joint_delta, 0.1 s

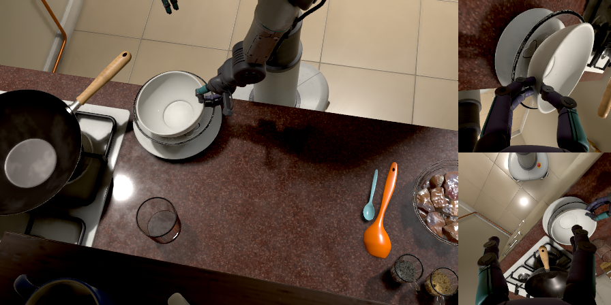R joints 141 -10 47 76 -23 -71 -38, 323 41 263, 0 0 -100, 0 100 0, 83, tips 0 -50 96, 8 49 97, -8 49 97. L joints 135 26 -4 122 124 -16 1, 347 210 100, 46 -31 -83, 71 -43 55, 0, tips 0 7 95, 8 -3 94, -8 -3 95. Torso joints 415. Camera 531 677 1034, -16 -34 -93, -83 56 -6

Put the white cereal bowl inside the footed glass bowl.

R500500500501500501500500 L492492515483498548519501t500470470i500524481m500521487
